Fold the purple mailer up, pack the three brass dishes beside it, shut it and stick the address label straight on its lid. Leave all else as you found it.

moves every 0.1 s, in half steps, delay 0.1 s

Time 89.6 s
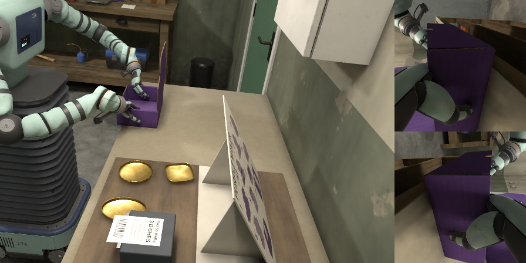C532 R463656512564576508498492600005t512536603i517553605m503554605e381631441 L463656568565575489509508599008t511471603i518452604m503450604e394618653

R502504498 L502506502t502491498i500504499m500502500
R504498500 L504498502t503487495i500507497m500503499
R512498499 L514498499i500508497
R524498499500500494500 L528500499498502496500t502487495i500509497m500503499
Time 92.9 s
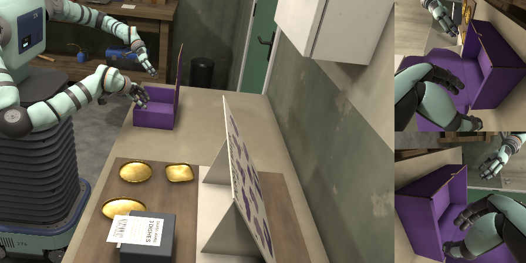C532 R468636509567574505500493600029t513519605i517560605m503560605e388622438 L468633583562578493480525595053t513493605i517428606m503428606e392604662

R476500451504508508500t500486499i500514500m500513500 L487492605469448518500
R480504451509528520500t500483500i500517500m500517500 L487494605471448515500
R482508451514546531500t500481500i500518500m500518500 L487494603473450515500
R484508451516554535500t500481498i500514499m500519499 L488494587477458513500
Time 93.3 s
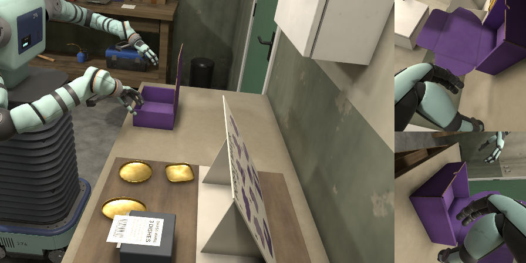C532 R462636498559581500516488598058t512504605i517575606m503575606e381620431 L464631605553585496443539572056t513495605i517427606m503427605e374605671

R484508453518556537500t501483495i500517494m501519496 L491496563482468509500
R484508451518556537500t500483492i500514493m501519492e488496491 L496498534492482504500
R486508449518554537500t499483490i500520488m500516490
R486510449518554537500m500511492
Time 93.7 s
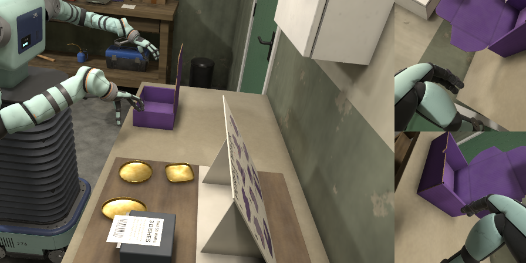C532 R458639487532594493558487580081t513483600i517592603m504597601e377619428 L463631617549587497428543555056t513495605i517427606m503427605e365605673

R484510449518554537500t500492494i500508493
R483510447516548533500i500504496m500503498
R484510451513540525500
R486506461507522514500
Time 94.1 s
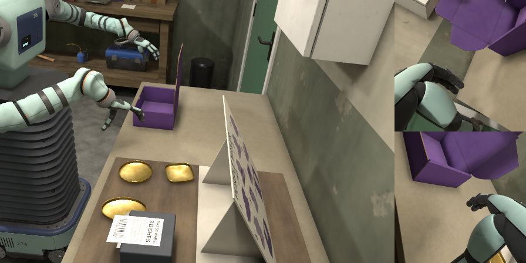C532 R454642476504600498586497551081t512473593i517605594m503606595e374615424 L463631617549587497428542555056t513495605i517427606m503427605e365605673

R489504473
R491502484 L498498500
R496498494500500500500
hold
